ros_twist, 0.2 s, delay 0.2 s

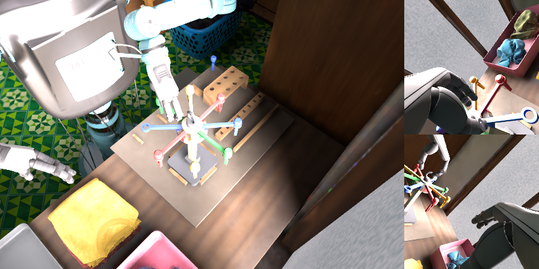R 447 -282 353, 26 22 -94, 72 61 34, 96, tips 15 -12 123, 21 106 124, 4 106 125. L 470 35 325, 4 1 -100, -97 23 -4, 35, tips 15 -22 124, 21 -72 125, 4 -73 125. Base. Camera 879 -238 991, -37 37 -85, 68 73 2

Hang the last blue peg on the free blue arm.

right_twist: {linear: {x: 0.000, y: 0.000, z: 0.000}, angular: {x: 0.00, y: 0.00, z: 0.00}}
right_gripper: {position: 0.096}
right_thumb: {thumb_x: 0.000, thumb_y: 0.000, thumb_z: 0.000}
right_index: {index_x: 0.000, index_y: 0.000, index_z: 0.000}
right_middle: {middle_x: 0.000, middle_y: 0.000, middle_z: 0.000}
left_twist: {linear: {x: -0.130, y: 0.241, z: -0.039}, angular: {x: 0.00, y: 0.05, z: -1.15}}
left_gripper: {position: 0.037}
left_thumb: {thumb_x: 0.000, thumb_y: 0.000, thumb_z: 0.000}
left_index: {index_x: 0.000, index_y: 0.000, index_z: 0.000}
left_middle: {middle_x: 0.000, middle_y: 0.000, middle_z: 0.000}
cmd_vel: {linear: {x: 0.000, y: 0.000}, angular: {z: 0.00}}
